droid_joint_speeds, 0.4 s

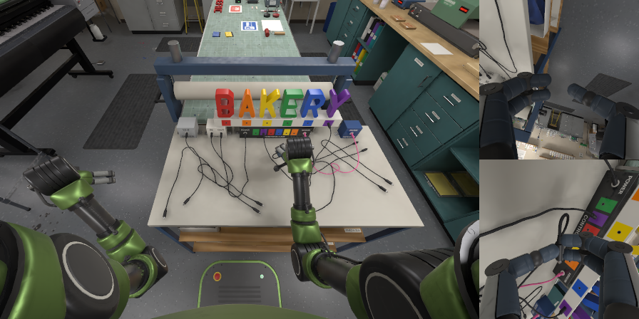R joints -4 7 115 -13 -112 -31, 594 -193 70, 71 16 -69, 54 51 67, 2, tips 0 -8 125, 12 10 130, -12 10 131. L joints 43 7 134 -11 -104 -120, 424 488 153, 48 -12 -87, -10 98 -19, 21, tips 0 20 130, 12 -18 131, -12 -18 131. Torso joints 564. Base. Head 0 55. Camera 105 1 739, 57 0 -82, 0 -100 0

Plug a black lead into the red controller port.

[-0.06, 0.49, -0.64, -0.37, -0.01, -1.22, 1.00, 0.000, 0.000, 0.000, 0.000, 0.000, 0.000, 0.000, 0.000, 0.000, 0.00, 0.00, 0.00, 0.00, 0.00, 0.00, 0.84, 0.000, 0.000, 0.000, 0.000, 0.000, 0.000, 0.000, 0.000, 0.000, 0.000, 0.000, 0.000, 0.000, 0.00, 0.00]
